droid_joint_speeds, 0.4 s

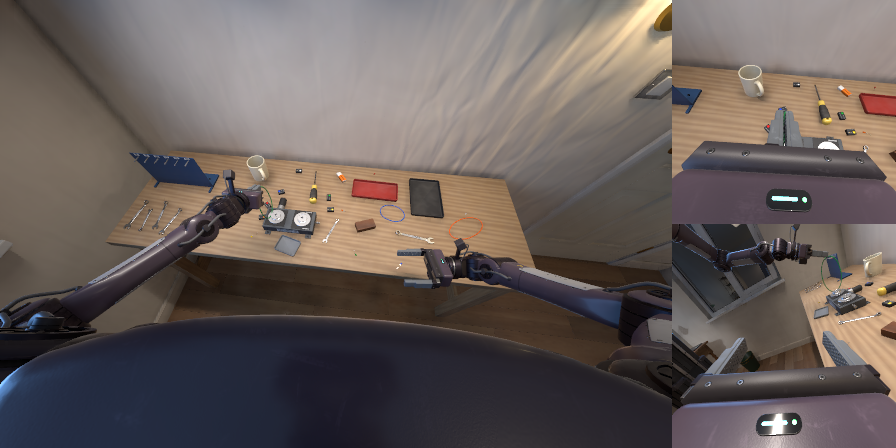R joints 37 56 -92 70 -8 74 -131, 374 -190 973, -3 100 -7, 93 0 -37, 110. L joints 10 54 -37 95 1 -26 -121, 611 311 1023, 85 -5 -52, -6 -100 -1, 2. Torso joints 930. Base. Camera 123 4 1626, 51 3 -86, 6 -100 0

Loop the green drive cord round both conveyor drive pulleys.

[0.00, 0.00, 0.00, 0.00, 0.00, 0.00, 0.00, 0.00, 0.11, -0.30, -0.29, 0.01, 0.37, -0.31, -0.43, 1.00, 0.000, 0.000, 0.000, 0.000]
